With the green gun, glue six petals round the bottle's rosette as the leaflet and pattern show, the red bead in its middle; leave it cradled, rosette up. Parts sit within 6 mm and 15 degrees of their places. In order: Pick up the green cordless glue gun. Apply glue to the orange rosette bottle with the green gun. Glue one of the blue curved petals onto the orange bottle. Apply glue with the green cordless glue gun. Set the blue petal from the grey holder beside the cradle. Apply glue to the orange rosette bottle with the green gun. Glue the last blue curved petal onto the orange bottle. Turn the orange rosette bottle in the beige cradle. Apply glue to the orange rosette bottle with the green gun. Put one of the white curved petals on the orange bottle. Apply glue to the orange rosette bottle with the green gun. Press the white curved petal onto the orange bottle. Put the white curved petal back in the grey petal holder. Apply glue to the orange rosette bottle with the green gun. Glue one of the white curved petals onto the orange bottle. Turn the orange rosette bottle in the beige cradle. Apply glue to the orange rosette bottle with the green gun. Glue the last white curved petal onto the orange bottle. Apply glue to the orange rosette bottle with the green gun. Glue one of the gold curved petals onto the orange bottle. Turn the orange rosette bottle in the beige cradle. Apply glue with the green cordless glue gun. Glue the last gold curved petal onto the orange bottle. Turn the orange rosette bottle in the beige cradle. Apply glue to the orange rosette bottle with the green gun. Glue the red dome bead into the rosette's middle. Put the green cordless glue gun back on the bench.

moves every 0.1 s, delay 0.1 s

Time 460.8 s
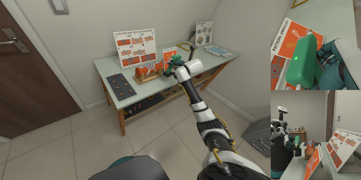C548 R577585393446544571584526547051t514508624i521573625m504574625r487569622l472571609e595598278

R446491475491481507500
R445491475492480507500
R445491475493480507500t503504500
R446492476494480508500
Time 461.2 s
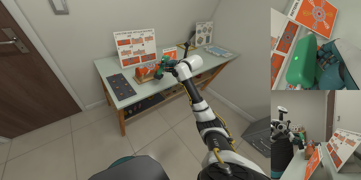C548 R555582383426545550567540563051t514508624i521573625m504574625r487569622l472571609e594598280

R450494478495481508500
R460500483496484507500
R472505489497489505500
R485507494498494503500
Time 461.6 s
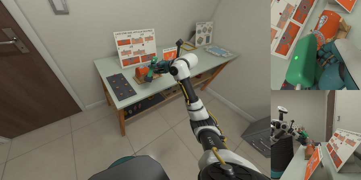C548 R535581374412540527545550574050t516508624i521574625m504574625r487569622l472571609e588601282

R494507497
hold
R499500499
Rt501503500m500498499
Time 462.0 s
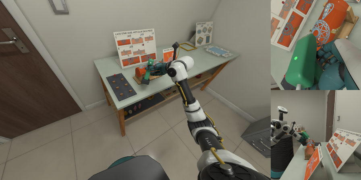C548 R531584373410538521540552575050t516508624i521574625m504574625r487569622l472571609e587603282

hold
hold
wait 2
R499498499
hold
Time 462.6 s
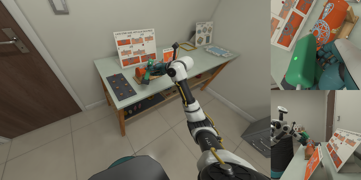C548 R531584373410538521540552575050t515508624i521574625m504574625r487569622l472571609e586603282

hold
hold
R499500498
R499504498
R499508498
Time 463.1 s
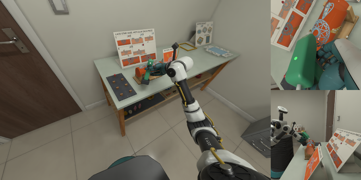C548 R531585373410538522540552575050t515508624i521574625m504574625r487569622l472571609e586603282

R499510498500500501500
R499508498
R500506498
R500502498
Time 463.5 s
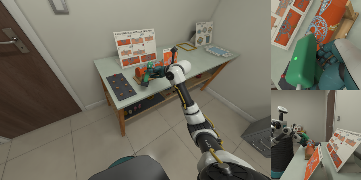C548 R531589373410537521539552576050t515508624i521574625m504574625r487569622l472571609e587605279

hold
hold
hold
Rt500507500i499496499m500496499r501498499
Rt500512500i499493499m500495499
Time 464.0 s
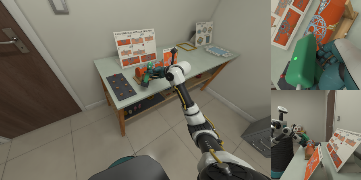C548 R531590373410537522540552576050t515509624i521573625m504574625r487569622l472571609e587605279

Rt501513500
R499497498t502514499i500491499m500492499r500494500l500497500
Rt502513499i500491499m500491499r500493500l500495500
R499497497t502513498i500490498m500491498r500492499
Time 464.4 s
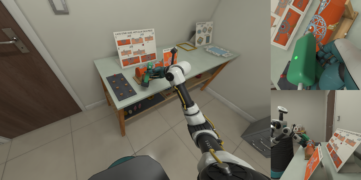C548 R531590373410537522540552576043t514513625i521570625m504571625r487567622l472569609e587605279

R499498497r501494499
Rt501515498i500492498m500493498r501496499
hold
R499497498
R499497497
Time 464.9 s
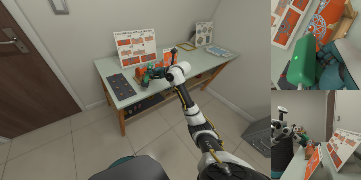C548 R530590372410537522540552575042t515512624i521569625m504570625r487564622l472566609e587605278

R499498497500499499500
hold
R499497498
hold
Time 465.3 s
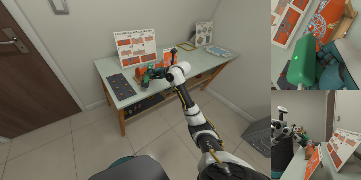C548 R530590372410538521539552576042t515512624i521569625m504570625r487564622l472566609e587605278

R499497497
hold
hold
hold
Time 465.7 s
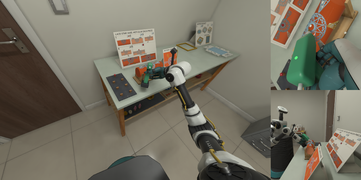C548 R530590371410538521539552576042t515512624i521569625m504570625r487564622l472566609e588605278

Rt501508499i500497499m500497499r500499500
R500496499t500499500i500499500m500499500r500499500
R499492498t500498500i500502500m500502500r500502500l500502500
R500488497500501500500t500497500i500503500m500503500r500504500l500504500
R505487497501504498500
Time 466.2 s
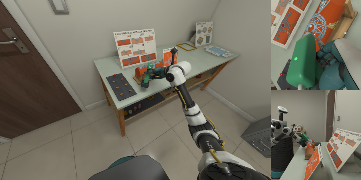C548 R530589371410538521539552576049t514508624i521572626m504573626r487567622l472567609e588605278

R513489499503509495500
R523494504505514493500
R530500509506518491500t501501500r501499499
R535504512508521490500t502501500m500498499
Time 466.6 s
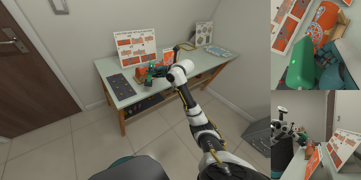C548 R535587372415542532550547573052t514507624i521574625m504575626r486570622l472569609e589604278

R537506514509523490500r501498499
R539507514510523490500
R539507514510523490500t502502500i500498499m500498499
R539508513511523490500
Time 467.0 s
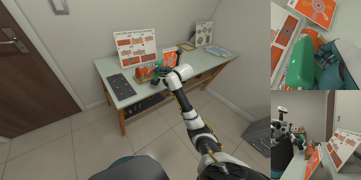C548 R551589379434547559575531559052t515507624i521574625m504575626r487569621l472570609e586609274

R537508513511522490500m500498499r501498500
R533511511510519490500
R527512509508516491500
R517514506506511494500i499498500
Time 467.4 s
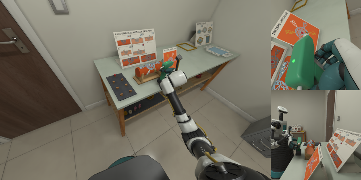C548 R567594385461544581592512537052t516507624i521573625m504574625r487569622l472570609e580615271

R509514503503507497500t500503501m500498500
R504511500r500498500
R501505499t500497501i500510501m500509500r500506500l500513500
R500503499t499490500i500520500m500519499r500527499l499521500
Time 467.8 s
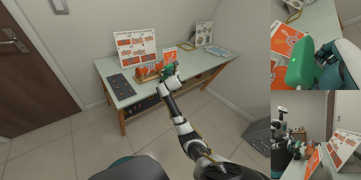C548 R573599387473542587596505528051t516507625i520573625m504574625r488568622l472570609e577618269

Rt499489500i500520500m500519500r500524500l500518499
Rt499491499i500510499m500509500l501509499
Rt500498500i500501500r500503500l501504499
Rt500501500
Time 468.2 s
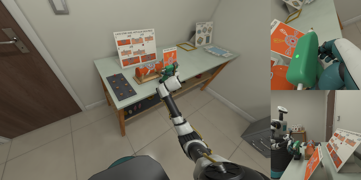C548 R573600387473542587596505527082t515496625i521593625m503593625r487592622l472590609e577618269

Rl500502499
R499498498t500502500
R500497497
R501497493
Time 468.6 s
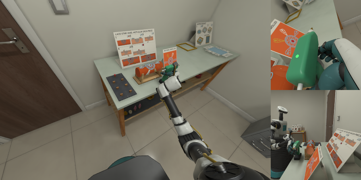C548 R573600387473542587596506527079t515498625i520592625m504592625r487592622l473591609e577618269

R503495489t500503500
R505491482t500504500
R507487477
R506486478
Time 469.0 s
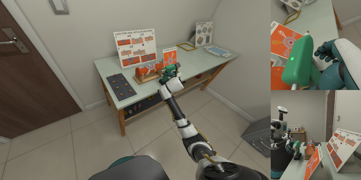C548 R574598382473542587596506527075t515501625i520592625m504592625r487592622l473590609e582617266

R504487483
R501491491
hold
R499498499
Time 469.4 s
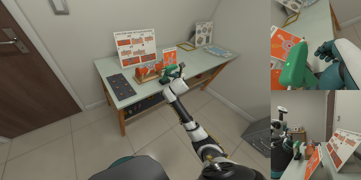C548 R576595377473542587596506527075t515502625i520592625m504592625r487592622l473590609e590613263

hold
hold
Ri500501500m500498500
Rt500497500i499504500m500486497r500493499l500501500
Rt500491500i497509500m501468484r501468490l502483502
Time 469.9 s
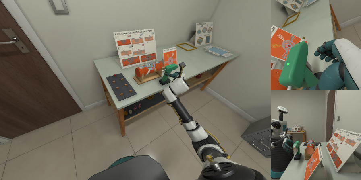C548 R576595377473542587596506527074t515502625i520592626m504591625r487592622l473590609e591613263

Rt500488499i495512499m502457461r502451467l506456490
Rt500489498i496509498m502468456r502459450l507449464
Rm501485472r501482459l503470451
Rr501497480l500492464
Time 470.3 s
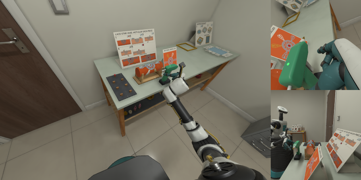C548 R576595377473542587596506527070t515490623i516604624m506545583r489540580l479539586e591613263

Rm501499494l499503485
Rr501500498
R498494499501500499500t500515502i499491501r500500497l501501498
R493485498501500497500t500517500i499488501m500500499r500500497
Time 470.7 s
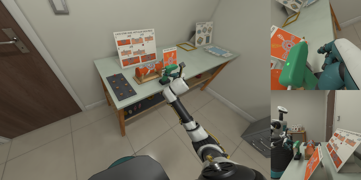C548 R576595377473542587596506527070t515488623i515603625m506543575r490540569l478539561e591613263

R484471498501500494500t500515497i500489500
R472456499499499490500t500510491
R460451501496495487500t501511484i500493489
R447460505490488485500t501510486i501489482
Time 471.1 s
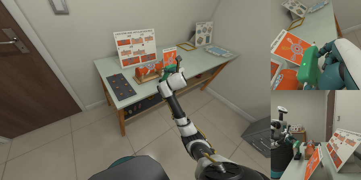C548 R569583377476545586596496529043t515508618i515590625m506543574r490540566l479539560e580616269

R439478511485482483500t501512491i501490484
R433497516481475482500t501511497i501490492
R429511519480471480500t500505499i501490498
R425517520480467479500t501502500i501495500
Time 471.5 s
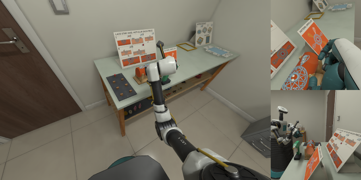C548 R545578381468568566582485555021t517523607i516575608m506543574r490540566l479539560e549614285

R424518519482465478500i500496500
R424520517484463478500i500498500
R424523516486462478500t500502500
R425524515489460478500t500502499i501496499r500500499l500500499
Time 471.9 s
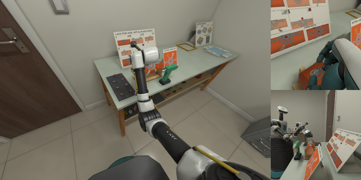C548 R514587388469590530541485590018t517523607i517569608m506543574r490540566l479539560e527604293

R426526513492459479500i500500499
R428530511495459480500t500501500i500501500
R433533508497461483500
R443535505499466486500r500500501l500500501
